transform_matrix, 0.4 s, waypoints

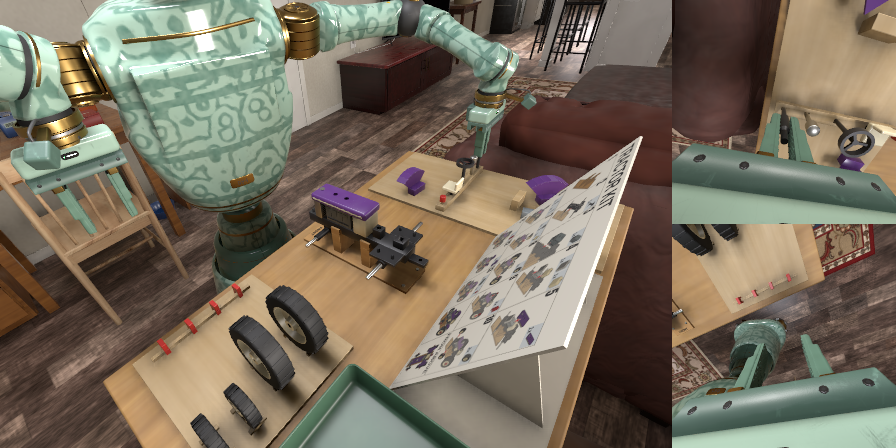R 386 -241 232, 1 1 -100, 17 -99 0, 47. L 385 575 74, 0 0 -100, 33 -94 0, 12. Base. Camera 917 -126 498, -71 34 -61, 50 86 -9
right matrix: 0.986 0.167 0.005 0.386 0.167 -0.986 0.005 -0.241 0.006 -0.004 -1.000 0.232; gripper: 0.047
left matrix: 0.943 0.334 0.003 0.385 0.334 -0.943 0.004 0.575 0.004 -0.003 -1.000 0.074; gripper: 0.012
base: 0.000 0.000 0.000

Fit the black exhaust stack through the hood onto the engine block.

left matrix: 0.942 0.334 0.005 0.386 0.334 -0.942 0.004 0.572 0.006 -0.002 -1.000 0.109; gripper: 0.000
